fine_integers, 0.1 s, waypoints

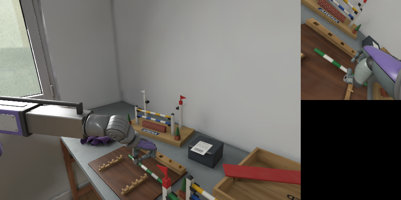R 471 -596 51, 0 0 -100, 97 -26 0, 7, tips 17 29 104, 18 66 105, 6 36 87, -8 31 79, -18 32 70. Base. Camera -5 -992 512, 77 57 -30, 58 -81 -4
47114,-59604,5051,24916,19072,10,720,1743,2906,10387,1805,6644,10542,639,3608,8690,-839,3132,7857,-1835,3219,7035,0,0,0

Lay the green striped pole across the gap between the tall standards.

47114,-59604,4051,24884,19145,48,739,1747,2897,10389,1801,6648,10548,631,3600,8622,-825,3122,7836,-1804,3196,7034,-4,45,4
